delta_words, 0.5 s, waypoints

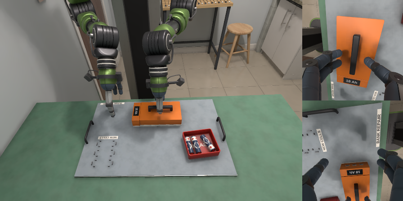R -168 471 487, 0 100 0, 3 0 100, 101, tips 0 -60 145, 12 58 147, -12 58 147. L 3 490 483, 1 99 15, -3 15 -99, 44, tips 0 32 145, 12 -29 146, -12 -29 146. Base. Camera 574, -4 70 72, 100 6 0

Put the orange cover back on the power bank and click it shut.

R right 0 open 1t500499500i500500500m500500501 L right 62 up 60 away 20 ccw 13 open 15t500506500i500491501m500491501 B500500500
